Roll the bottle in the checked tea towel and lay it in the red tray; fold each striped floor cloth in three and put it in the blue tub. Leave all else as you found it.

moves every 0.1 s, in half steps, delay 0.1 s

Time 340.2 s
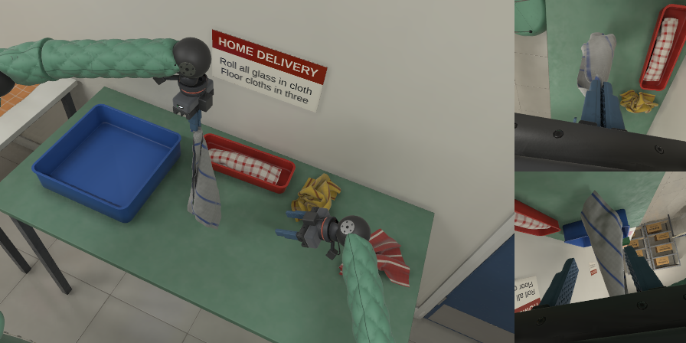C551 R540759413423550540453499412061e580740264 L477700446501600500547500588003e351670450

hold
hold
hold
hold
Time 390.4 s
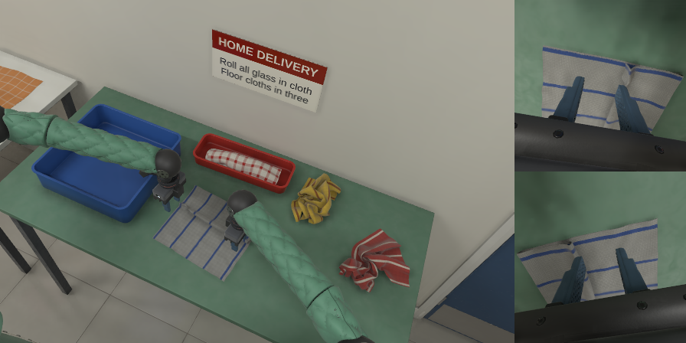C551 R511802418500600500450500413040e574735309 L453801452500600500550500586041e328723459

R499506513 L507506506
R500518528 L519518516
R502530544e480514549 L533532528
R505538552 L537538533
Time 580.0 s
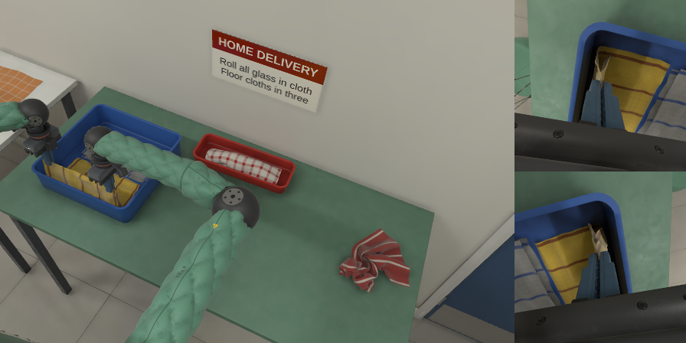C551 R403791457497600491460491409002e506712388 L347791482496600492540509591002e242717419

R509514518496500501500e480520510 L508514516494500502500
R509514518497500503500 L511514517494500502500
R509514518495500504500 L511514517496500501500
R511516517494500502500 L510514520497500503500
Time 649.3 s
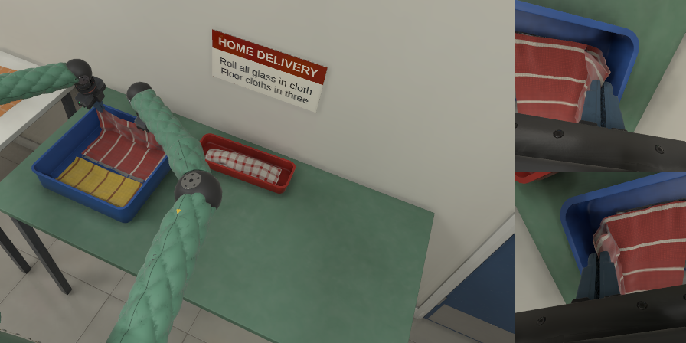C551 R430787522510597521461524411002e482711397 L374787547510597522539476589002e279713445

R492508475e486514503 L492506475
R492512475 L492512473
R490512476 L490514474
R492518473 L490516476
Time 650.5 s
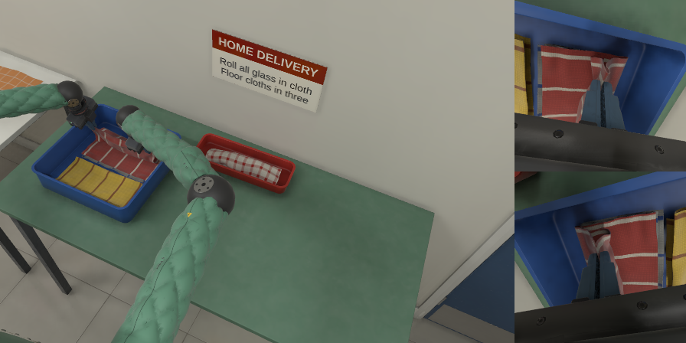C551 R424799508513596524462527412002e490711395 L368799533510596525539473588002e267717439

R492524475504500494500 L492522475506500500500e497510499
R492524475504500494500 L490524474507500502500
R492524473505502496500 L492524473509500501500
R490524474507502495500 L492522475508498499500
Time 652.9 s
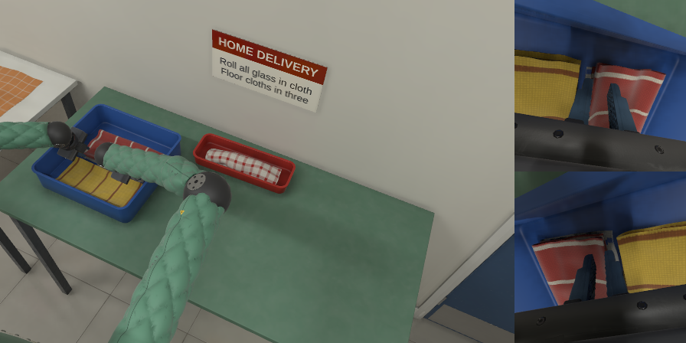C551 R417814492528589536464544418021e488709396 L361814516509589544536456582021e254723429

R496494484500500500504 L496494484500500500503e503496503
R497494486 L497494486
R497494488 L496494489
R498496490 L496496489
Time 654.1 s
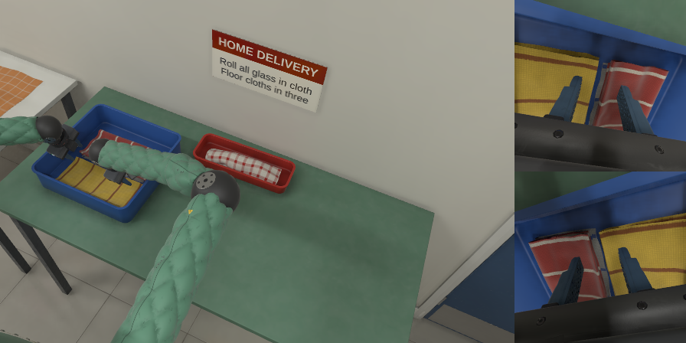C551 R414805482521593529463535414046e494703393 L357804507507593535537465586047e248719424

R500426472487500511507e518484491 L486424480484502502506
R502432471489498511500 L485430478486502503500
R503438469488498509505 L486440475486502503506
R506450465490500506500 L490450474488502503500
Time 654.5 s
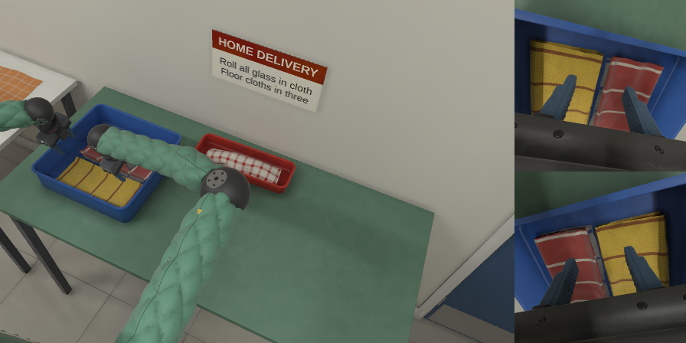C551 R413790477514597521461525411060e500696389 L353789503506597525539475589060e245716421

R507456463493500505506 L492458473492500501506
R514458460495502504500 L495458470494500502500e503488501
R518460454494502502506 L498458467494500502505
R528460450494502502500 L499458466493502503500
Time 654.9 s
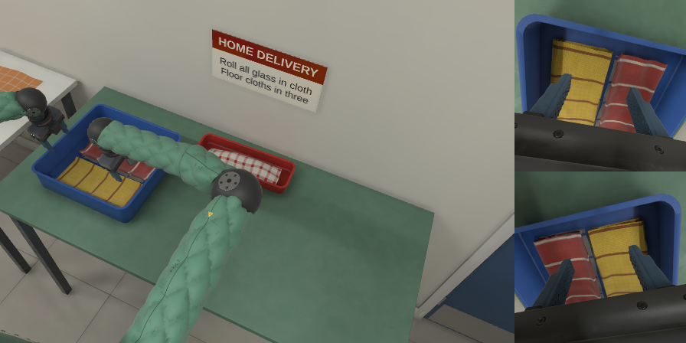C551 R414780470510598515460518410071e506693385 L351780498505598518540482590072e242714419

R530462445493500505505e534488478 L501462463493502503506
R536462443493500505500 L505462464494500502500
R539464440495502504506 L508464460494500502505
R543468436494502502500 L509468458494502500500
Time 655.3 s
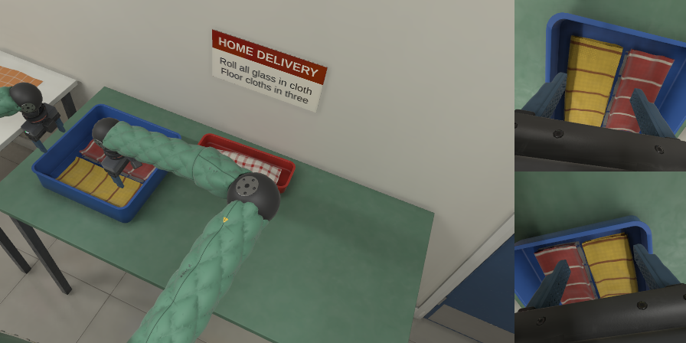C551 R421772459508599511459513410082e516687379 L351772491503599514541486590083e241713417

R548470432494500502505e551492461 L511470457494502500506
R553470427493500505500e555490455 L512470454493502503500
R559472425493502505506 L514472454493500503505
R563474419494502502500 L517474450494500502500
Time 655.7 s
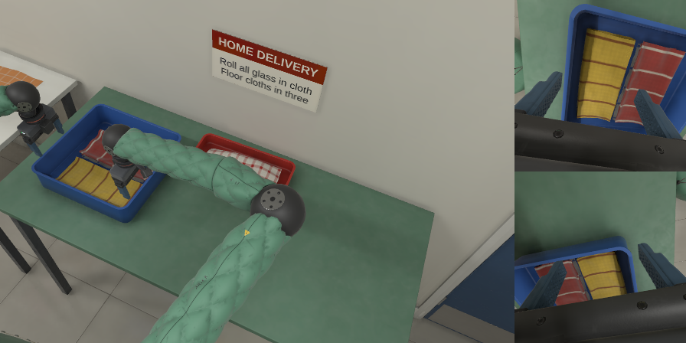C551 R431766445505600508458509410093e529684368 L353766482503600509542491590094e240712417

R566480416494500502505e564500438 L518480448494502502506
R569482413493500503500e565500431 L519482445492502501500e511490511
R571484412493502503504e568504426 L522484446494500500504
R567488418495502504500e560508429 L521488451494500502500
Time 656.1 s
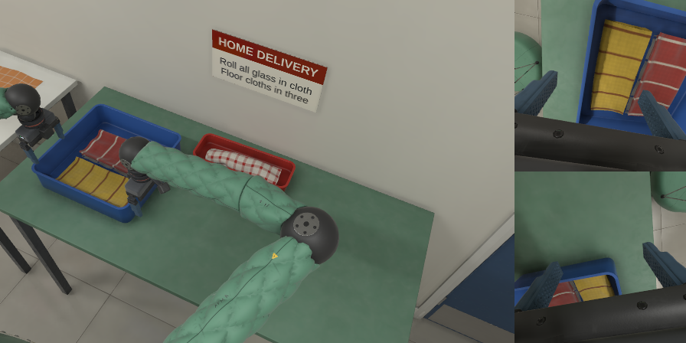C551 R445762427503600504457505410104e544682352 L357762471501600504543496590105e241711417

R561494426494500502500e550510437 L518492454494502502500
R543496446496500501500 L513494467
R527496466 L507496480
R511498485498500501500 L503498490498500501500
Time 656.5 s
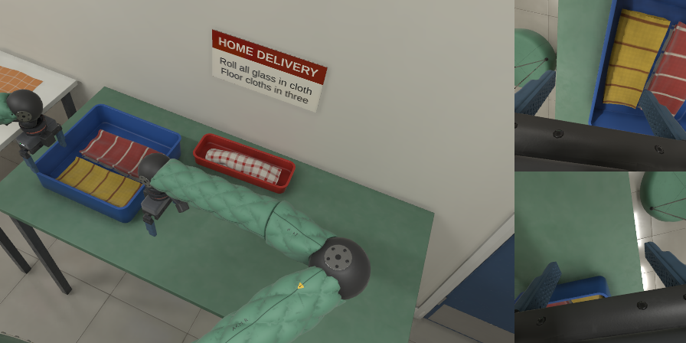C551 R457761412501600501457501410108e556682337 L361760462500600501544499590109e242709418

hold
hold
hold
hold
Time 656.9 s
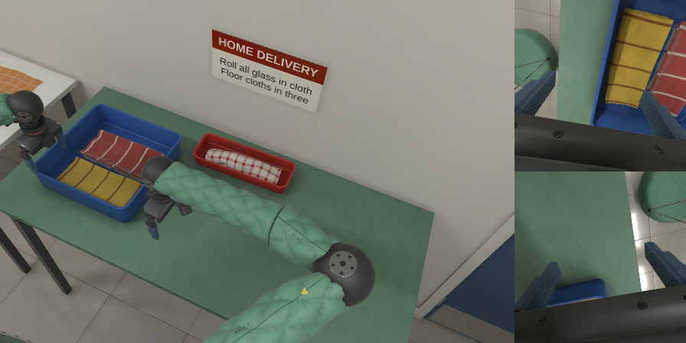C551 R458761411500600500457500410108e557683335 L361761462500600500544500590109e242709418

hold
L502496495
hold
hold
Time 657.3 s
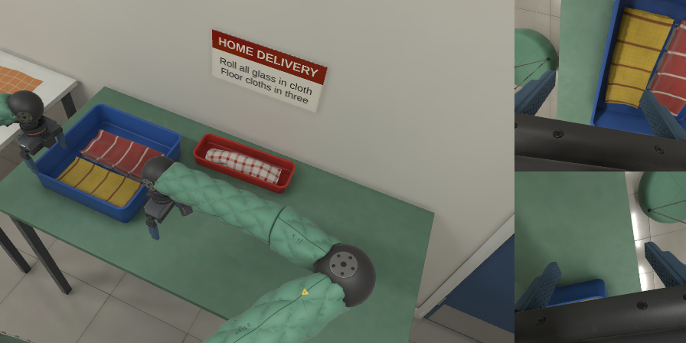C551 R458761410500600500457500410108e557683335 L361761461500600500544500590109e242709418

hold
hold
hold
hold
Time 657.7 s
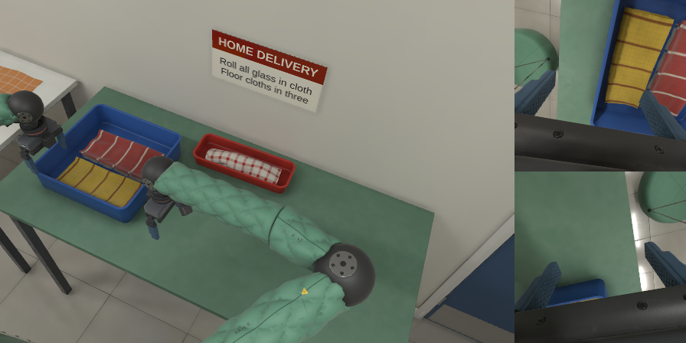C551 R458761411500600500457500410108e557683335 L361761461500600500544500590109e242709418

hold
hold
hold
hold
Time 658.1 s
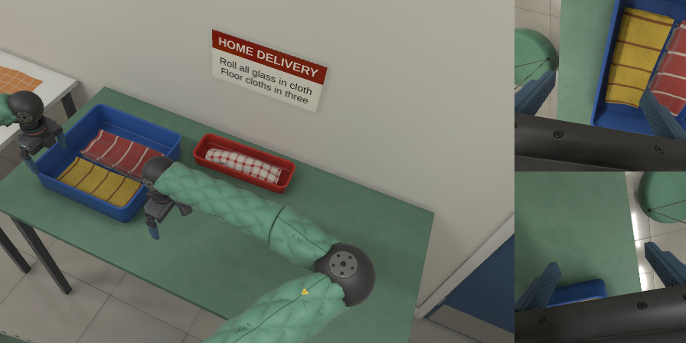C551 R458761410500600500457500410108e557683335 L361761461500600500544500590109e242709418

done
